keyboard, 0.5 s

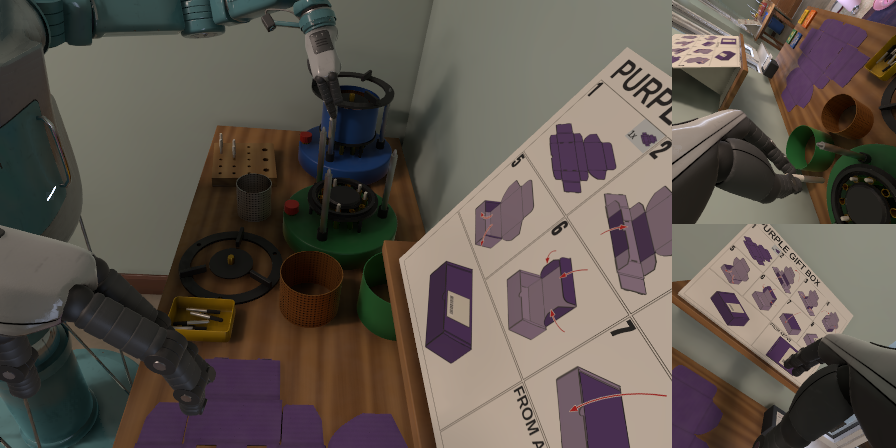R -113 265 161, 29 96 -3, 95 -29 -11, 96, tips 15 -12 123, 21 106 124, 4 106 125. L 31 394 819, 29 96 7, -21 -1 98, 0, tips 15 -39 125, 16 -56 126, 6 -45 64. Base. Camera 710, 6 63 77, 100 -10 0

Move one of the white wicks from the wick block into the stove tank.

L> a1 f34 w7
